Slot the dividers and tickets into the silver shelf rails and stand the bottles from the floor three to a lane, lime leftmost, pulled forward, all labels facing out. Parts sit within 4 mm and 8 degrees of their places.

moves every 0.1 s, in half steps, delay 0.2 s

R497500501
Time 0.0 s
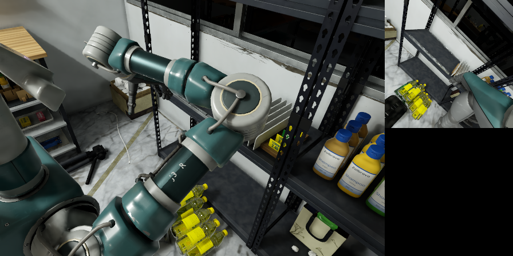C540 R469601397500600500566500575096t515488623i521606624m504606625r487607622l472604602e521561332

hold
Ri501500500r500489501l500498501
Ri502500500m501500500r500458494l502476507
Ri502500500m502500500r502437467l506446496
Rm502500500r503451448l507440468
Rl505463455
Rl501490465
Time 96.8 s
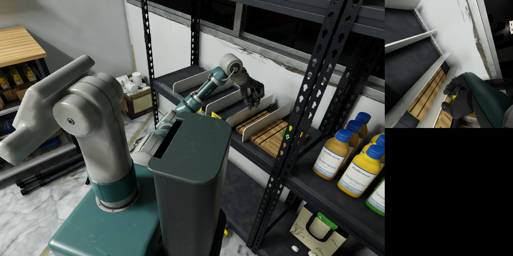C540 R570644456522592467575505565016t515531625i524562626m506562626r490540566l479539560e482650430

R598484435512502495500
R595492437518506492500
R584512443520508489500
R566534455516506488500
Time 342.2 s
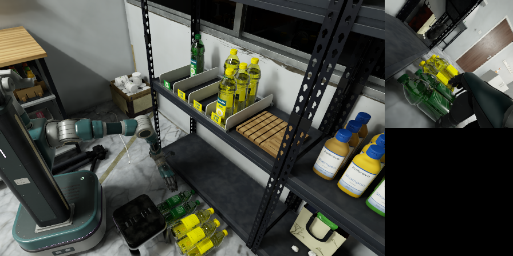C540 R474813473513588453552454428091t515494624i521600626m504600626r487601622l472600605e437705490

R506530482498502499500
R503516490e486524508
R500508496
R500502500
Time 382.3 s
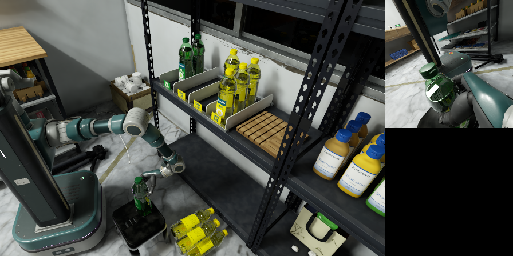C540 R442752425460558429413500549073t515508624i521602625m504588625r487584622l472585610e444658445

Rt502538493i499480503m500488499
Rm501486498
Rt502536491i500484500m501483498r500498500l500497501
R497494501m501483497
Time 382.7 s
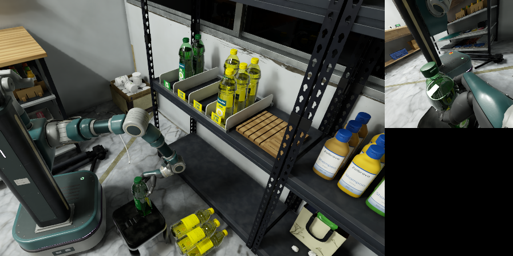C540 R442752425460558429413500549063t516512625i520592628m504589625r487590622l472592608e444658445

R497472501r500498500
R498444503499498502500i500487500
R505420515499490502500e479448492
R513412533500478500500m501481497e478448501
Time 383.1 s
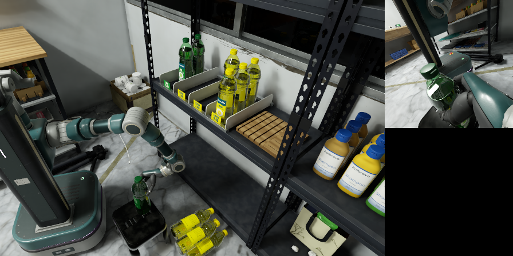C540 R442749425460558429413500549061t512514625i520590627m504590625r487588622l472589609e443657445

R523438555500460500500e489468526
R530474571499446502500e505498547
R532498576499440502500
R530502571500438500500t507533491
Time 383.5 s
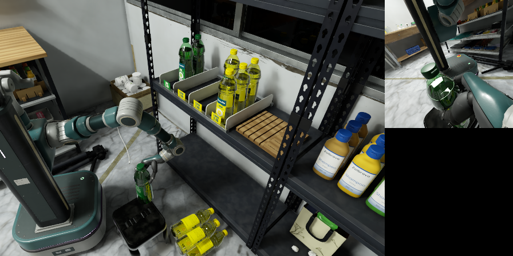C540 R448735436482558421402500522061t513514625i520590627m504590625r487588622l472589609e439646448

R528502567500438500500
R527504565500438500500
R528506563500438500500e510526531
R526506562500440500500
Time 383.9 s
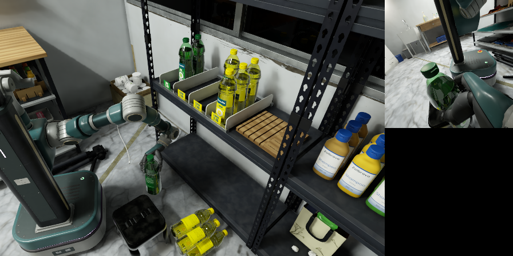C540 R457737450520558421403500475061t514514624i520591627m503590625r487587622l472589609e441649458

R525504561500440500500
R524502558500438500500
R521500559500438500500
R520496560500438500500
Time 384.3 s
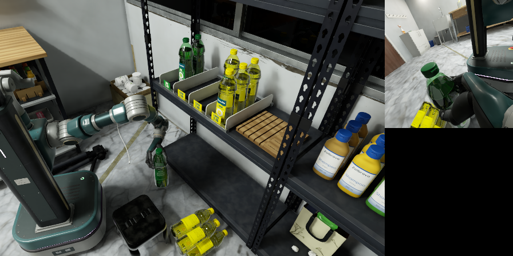C540 R464739464553558438424500435061t514514624i520591627m503590625r487587622l472589609e442652463

R516490563500438500500e503510511
R511482564500438500500
R504476569500440500500
R499466573500440500500
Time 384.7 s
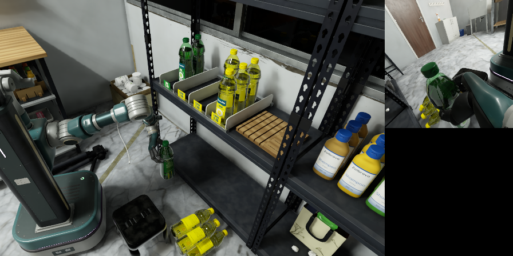C540 R469738479575558469462500407061t515514624i520591627m503590625r487587622l472589609e442653465

R491456576500438500500e485470510
R482444578500438500500e480460507
R470434580500442500500
R462426580503446499500
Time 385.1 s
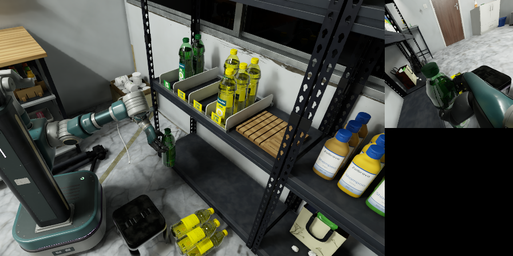C540 R468730497581559505508499400061t515514624i520591627m503590625r487587622l472589609e440647466

R455420573503452499500e472450493
R449416567500456500500e465444496
R444414564500460500500e471454490
R443412562500464500500
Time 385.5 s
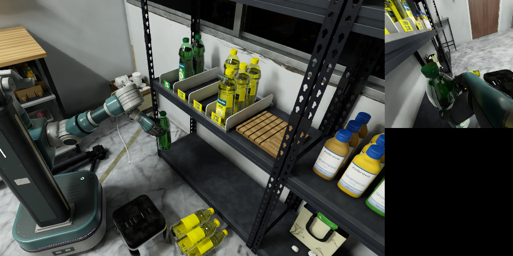C540 R459714515573559535543499410061t515514624i520591627m503590625r487587622l472589609e434637464

R443410557503466499500
R444408553503466499500
R446404549500466500500
R448400546500466500500e489488468
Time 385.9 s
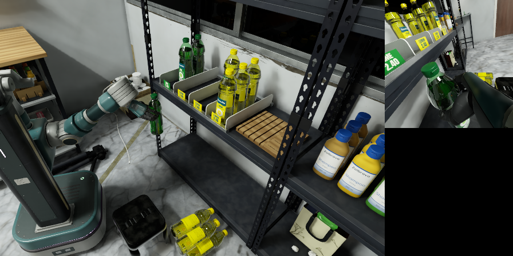C540 R446695529561559553565500424061t515514624i520591627m503590625r487587622l472589609e430630460

R454396543503468499500e495494465
R462390538503470499500e492492463
R469382528503472499500
R478378517503472499500e505514459
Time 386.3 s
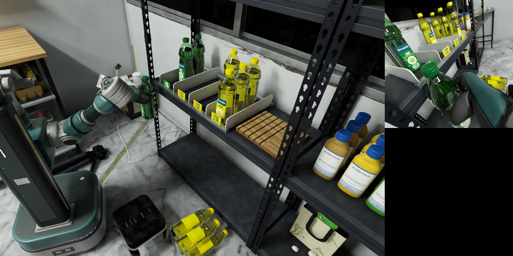C540 R437677538549559564580500440061t515514624i520591627m503590625r487587622l472589609e428628455

R495378501500478500500e515524458
R513380486500484500500e505516452
R530382469501490498500e503516451
R541390457501494498500
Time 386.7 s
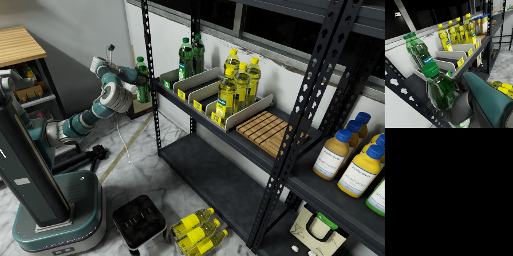C540 R434652541536560572589500455061t515514624i520591627m503590625r487587622l472589609e428629446

R554398460501496498500e510522467
R563402467e518526490
R576414489503498499500
R586426511
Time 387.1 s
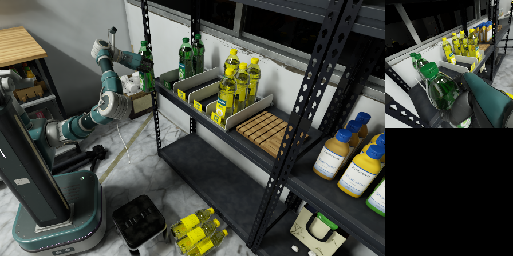C540 R446627533533559573591500459061t515514624i520591627m503590625r487587622l472589609e429633437

R592452537
R591476558
R585500568
R572514563
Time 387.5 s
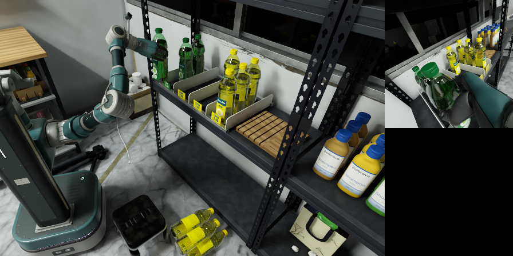C540 R466617539532559574591501460061t515515624i520591627m503590625r487587622l472589609e431633444

R545534542
R518548520
R502544504
R497532498
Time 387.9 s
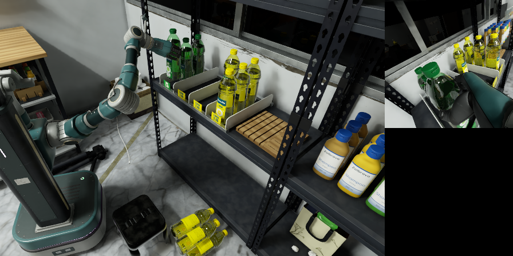C540 R478624549533559574591500459061t515515624i520591627m503590625r487587622l472589609e434636451

R495516497
R497506498e508514502
hold
hold
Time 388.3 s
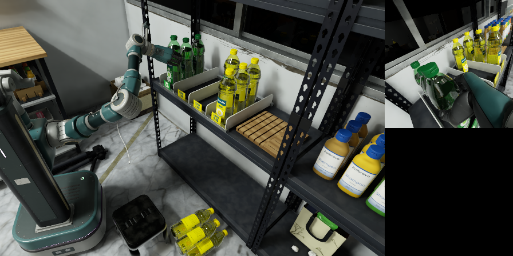C540 R478630549533558574591500459061t515515624i520591627m503590625r487587622l472589609e436639449

hold
hold
Ri501486500m500481497
R496492495
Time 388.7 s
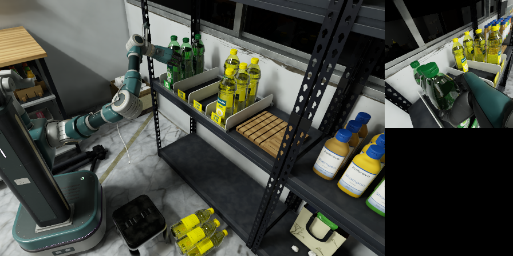C540 R478630549533559574591500459061t515515624i520591627m503590625r487587622l472589609e436639450

hold
hold
R498494496
hold
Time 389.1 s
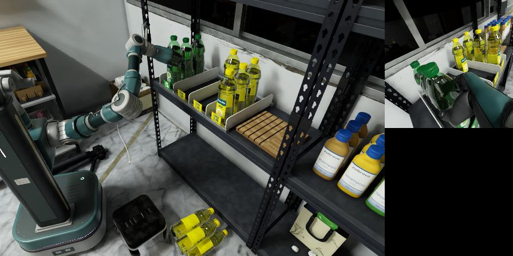C540 R477630549533559574591500459061t515515624i520591627m502590625r487587622l472589609e436639450

hold
R497502494502500497500
R495510493503502495500
R494516494503502495500
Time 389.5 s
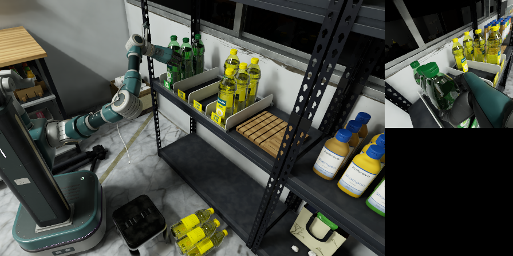C540 R477630549533558574591500459061t515515624i520591627m502590625r487587622l472589609e436640449

R496516495
R498514496503500499500
R498508496
R498504496
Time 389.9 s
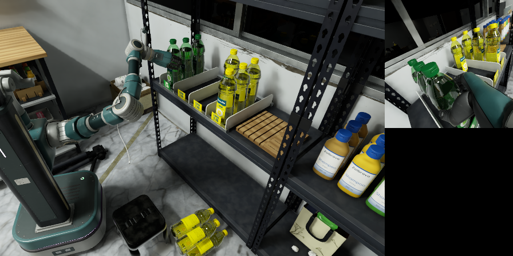C540 R477635548535556575591498459061t515515624i520591627m502590625r487587622l472589609e437642447

R498506496t503525495i501489501m501486499
Rt501509499i500496500m500495500
R498498499t500499500i500501500m500501500r500501500l500501500
Rt500499500i500501500m500501500r500502500
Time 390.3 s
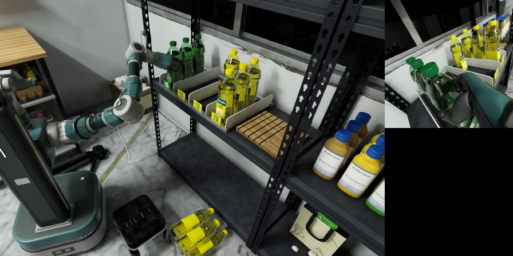C540 R477637548535556575591499459062t515514624i520591627m503590625r487587622l472589609e437643446

Rt500499500i500502501m500502500r500503500l500502499
Rt501499500i500502501m500502500r500503500l500503499
Rt501495500i500503500m500505500r500505500l500506498
Rt501486499i501508498m501508500r500508500l499509496
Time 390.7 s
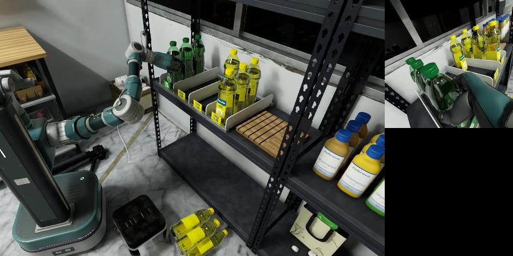C540 R477636548535556575591499458069t514510624i520596627m502593625r487590622l473589609e437643446

Rt501485499i501509497m501505500r500505500l499506498
Rt500492500i502511497m501500500r500501500l500502499
Rt500499500i502508497m501497500r500499500
Ri501503499m501496500
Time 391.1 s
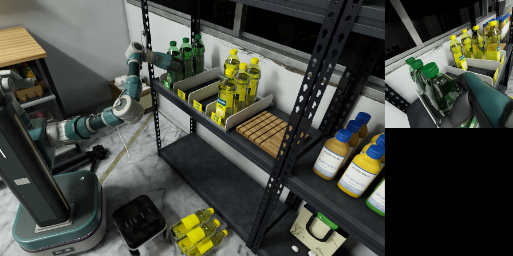C540 R477637548535556575591499458090t515497624i520604625m503599625r487597622l472596606e437643446

Ri500498501
Ri499495502
Ri499495502
Ri500496501
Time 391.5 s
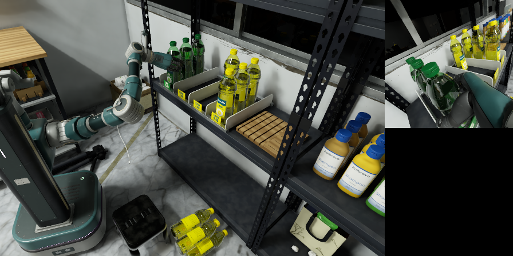C540 R477637548535556575591499459089t515498624i522607624m504595625r487596622l473596606e437643446

Ri500496501
hold
Ri500498500
R498500499i500497500
Ri500497500
Ri500497500
Ri500497500
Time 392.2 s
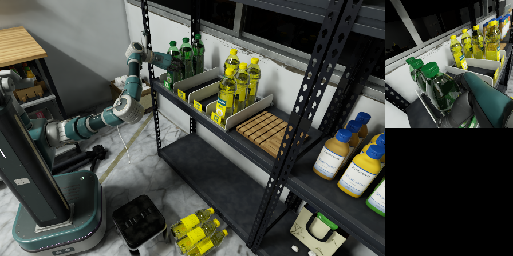C540 R477637548535556575591499459084t515498624i521599625m504595625r487596622l473596606e438643446

R494488490t500496501i500503500m500505500r500505500l499504498
R486470473
R468450451500494500500t500497500l500503499
R452438432500488500500
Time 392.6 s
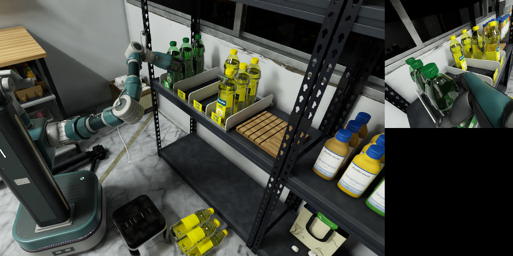C540 R476635547535556575591499459088t515495625i521599626m504598625r487599622l472598605e437643446

R442466429490480501500
R437524442472476504500
R442574461457474507500e501518470
R451598476447478508500e504512489
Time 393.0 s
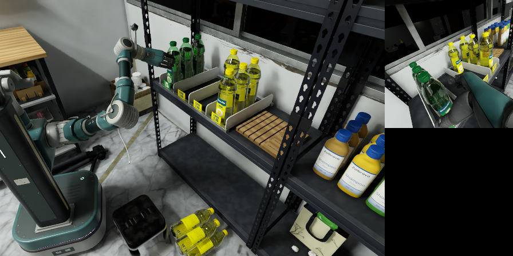C540 R464630532525563574596497471092t515494624i521600625m504600625r487601622l472600605e434642433

R460608486444482509500e504504505
R464614490444484509500
R470616487445488507500
R476616481446492505500
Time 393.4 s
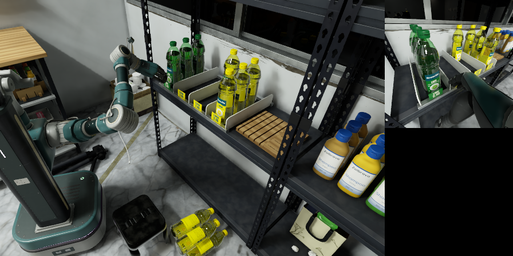C540 R454654527510588545599495487092t515494624i521600625m504600625r487601622l472600605e434644432

R486614473449496505500
R494614466451500504500
R503612460454504503500
R508610454455508502500
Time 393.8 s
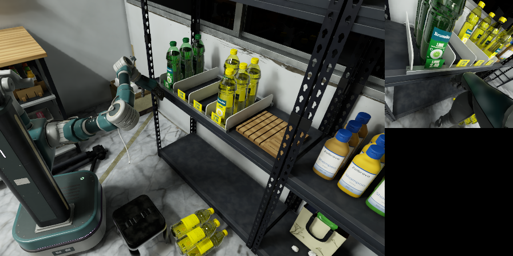C540 R451680520505599509600496492092t515493624i521600625m504600625r487601622l472600605e435642436

R517606447458512501500e507502527
R524604442462516498500e501490531
R529600438465518496500e494478538
R534596434466520494500e498486543
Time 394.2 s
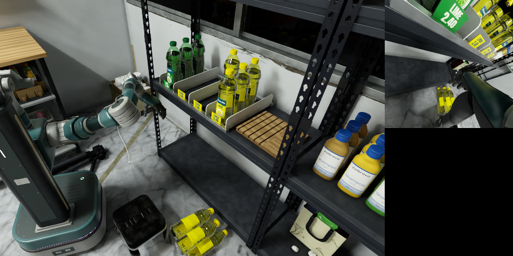C540 R454703508503597477599494485092t515493624i521600625m504600625r487601622l472600605e435640441

R538594432469522493500e510506543
R540594431475522492500e515520541
R541590429480522491500e516524537
R542588427484522488500e517530535
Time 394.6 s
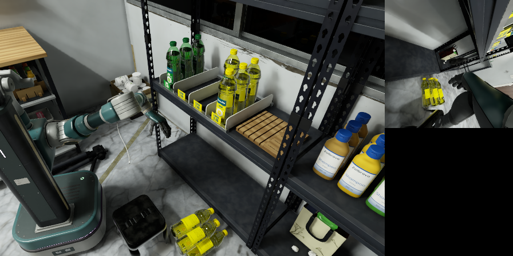C540 R462724492501589455595485472092t515493624i521600625m504600625r487601622l472600605e436640450

R545588427486520487500
R545588427491520488500
R546584425496522486500
R547582423500522484500
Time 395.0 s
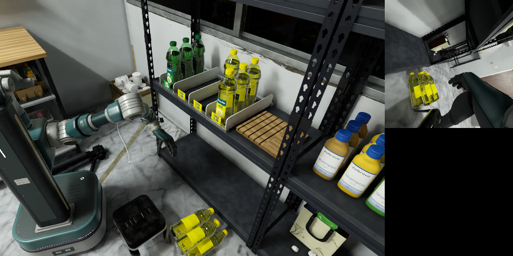C540 R470741478500585447588475461092t515493624i521600625m504600625r487601622l472600605e439645456

R550580423501520482500
R550580423504520481500e517556526
R552578424507522481500e516560523
R552578424509520480500
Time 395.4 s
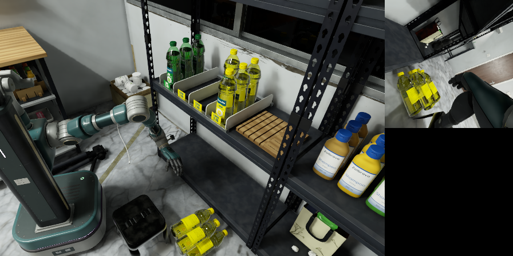C540 R482762458501585447576464445092t515493624i521600625m504600625r487601622l472600605e444657464

R550580423509518480500
R547582423507518481500
R542582427506518482500
R538580434506514485500
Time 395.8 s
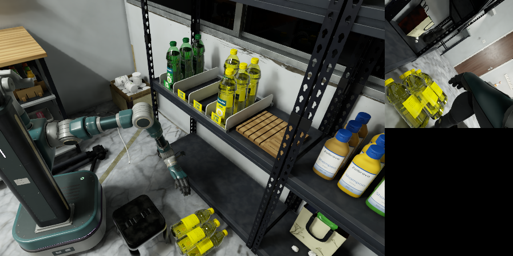C540 R492778443505587451563459434092t515493624i521600625m504600625r487601622l472600605e446667469

R531574444506510490500
R523564453504508493500
R514552464503506495500
R507538476e489556498
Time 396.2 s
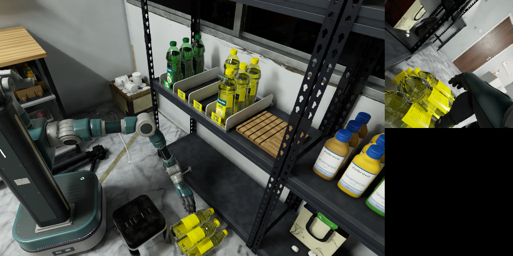C540 R501796428509588454551456426092t515493624i521600626m504600625r487601622l472600605e444693479

R502524485
R499510490498500499500
R498506499
R500500500
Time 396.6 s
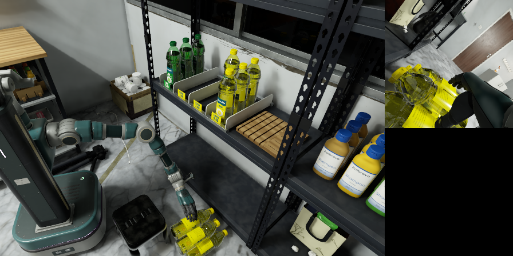C540 R502803424509588454550456425092t515493624i521600625m504600625r487601622l472600605e443701479

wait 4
R499498502
hold
hold
hold
R500522488t500503500i500497500r500496500l500497501
R501544478499500502500t500510502i500495501m500497500
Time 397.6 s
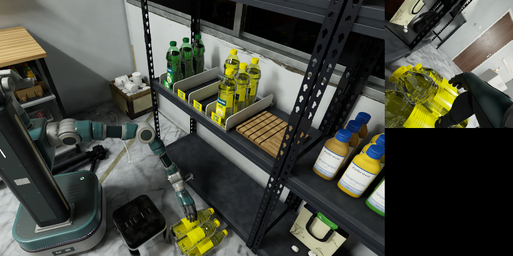C540 R502803425510588454550456425092t515493624i521600626m504600625r487601622l472600605e442701479

R501550475t500502500i500499500m500498500r500499500l500501500
R500536479t500503500i500499500m500499500r500496500l500499501
R500520488500500500500t500513501i500493501m500497500l500497502
Rt500501499i500497499m500495500r500496500l500493503
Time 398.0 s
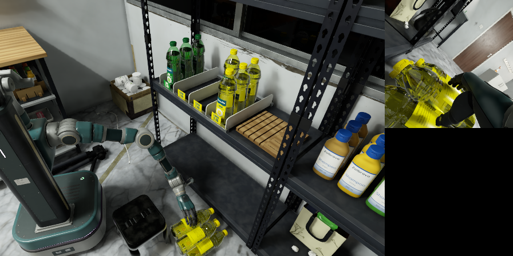C540 R503811420509588454550456426084t515499625i521597626m504598625r487598622l472599605e439713476

Rt500503499i500494499m500490500r500492500l500491503
Rt500504499i500505499m500488500r500488500l500491502
R497500501t500509500i500505500m500501500r500501500l500492501
Rt500503500i500501500m500500499r501500500l500496500
